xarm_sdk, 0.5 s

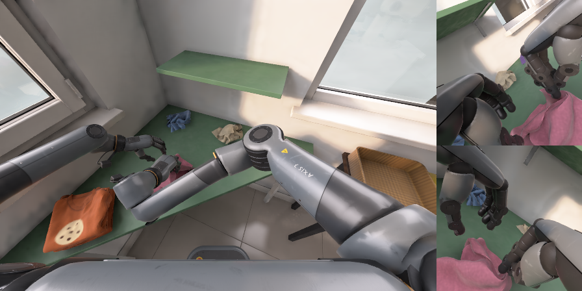R 429 201 883, 25 1 -97, 90 -36 23, 0, tips 11 52 119, 23 45 123, 6 68 123, -13 53 119. L 496 264 891, 6 -31 -95, -50 81 -30, 36, tips 17 -20 124, 26 -73 124, 6 -73 125, -15 -73 121. Base. Head 0 50. Camera 127 0 1407, 64 0 -77, 0 -100 0
right.set_servo_cartesian([429.2, 200.9, 882.8, 166.7, -5.9, 69.7])
right.set_gripper_position(0)
right.move_thumb(10.7, 52.4, 119.1)
right.move_index(23.3, 45.4, 123.2)
right.move_middle(5.6, 68.2, 123.4)
right.move_ring(-13.1, 52.8, 119.1)
left.set_servo_cartesian([495.9, 264.0, 891.2, -162.5, -5.9, -150.3])
left.set_gripper_position(318)
left.move_thumb(16.6, -20.4, 123.8)
left.move_index(25.9, -72.9, 124.4)
left.move_middle(5.6, -72.8, 124.6)
left.move_ring(-14.9, -73.2, 121.4)
base.move(0.0, 0.0, 0.0)
head.move(0.1, 50.5)

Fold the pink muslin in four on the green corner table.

right.set_servo_cartesian([451.2, 172.5, 930.5, 159.8, -5.0, 78.2])
right.move_thumb(20.2, 68.0, 111.1)
right.move_index(21.9, 32.4, 116.5)
right.move_middle(5.6, 64.3, 122.0)
right.move_ring(-13.4, 52.6, 119.1)
left.set_servo_cartesian([488.6, 285.7, 910.5, -154.2, -4.9, -148.9])
left.move_thumb(16.7, -20.5, 123.9)
left.move_index(25.5, -73.1, 124.3)
left.move_middle(5.6, -72.3, 124.2)
left.move_ring(-15.4, -73.2, 121.3)
